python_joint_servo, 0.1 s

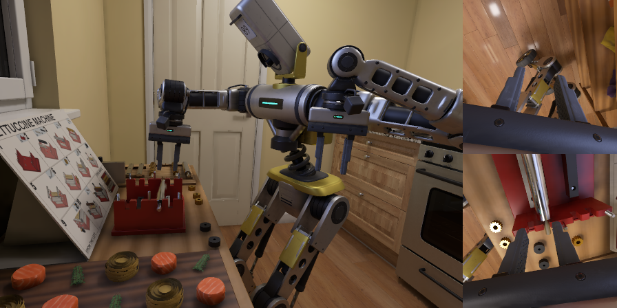R joints 88 19 -83 95 -96 97 6, 444 -35 126, 7 -3 -100, 93 -36 8, 32. L joints 120 100 -91 142 -70 111 -94, 220 340 197, 0 0 -100, 64 -77 0, 40. Torso joints 338. Base. Camera 709 703 341, -53 -82 -22, -84 54 5
right.servo_j([1.535, 0.330, -1.455, 1.650, -1.674, 1.691, 0.111])
right.gripper.move(0.032)
left.servo_j([2.089, 1.751, -1.583, 2.484, -1.216, 1.937, -1.645])
left.gripper.move(0.040)
torso.move(0.338)
base.move(0.000, 0.000, 0.000)

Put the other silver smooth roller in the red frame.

right.servo_j([1.513, 0.549, -1.427, 1.866, -1.607, 1.721, 0.104])
